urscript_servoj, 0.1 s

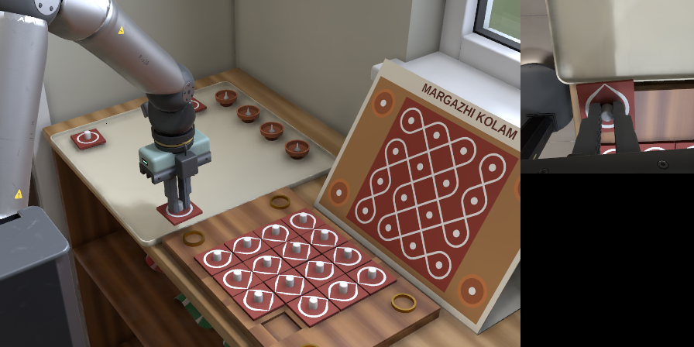R joints 52 22 -10 116 6 42 -68, 261 -388 82, 1 0 -100, 4 -100 0, 12. Torso joints 459. Camera -678 102 851, 68 -48 -56, -58 -82 0
servoj([0.9082, 0.3874, -0.1731, 2.0251, 0.1023, 0.7315, -1.1838])
rq_move(228)
set_torso([0.459])

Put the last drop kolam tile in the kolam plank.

servoj([1.0234, 0.3258, -0.2008, 2.1142, 0.1019, 0.7065, -1.3236])
rq_move(255)
